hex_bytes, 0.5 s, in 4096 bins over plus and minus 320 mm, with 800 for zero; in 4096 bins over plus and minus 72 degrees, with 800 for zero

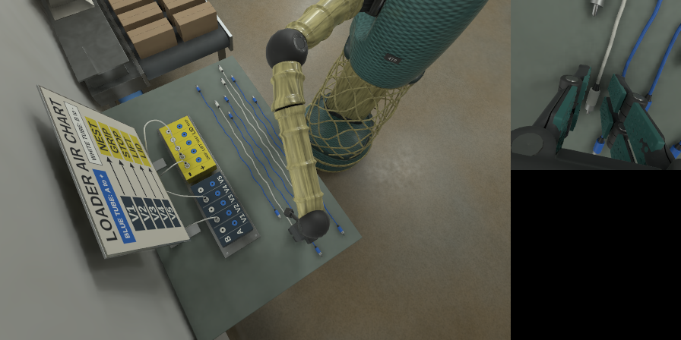R 194 959 110, 0 100 0, 86 0 51, 24. Base. Camera 1809, 4 94 34, 100 -4 0

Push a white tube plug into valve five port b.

80080183D800800800C84800800800
